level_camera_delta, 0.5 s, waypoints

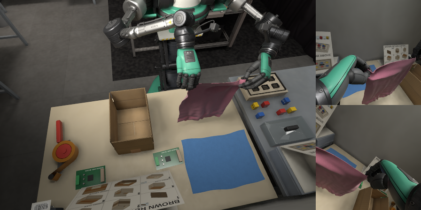R 120 524 399, 1 99 -12, 17 -12 -98, 0, tips 14 58 117, 22 55 126, 4 52 124, -12 49 122, -28 51 110. L 334 558 435, -68 71 -20, -17 11 98, 0, tips 15 -55 119, 21 -60 127, 3 -54 126, -13 -49 122, -27 -51 109. Base. Camera 1711, 0 86 51, 100 0 0

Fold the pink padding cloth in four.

R506509464503500501500t505517488i497478489m501492495r500500500l500501500 L507510464503500500500t505479486i499527488m501511494r500500500l500500500 B500500500
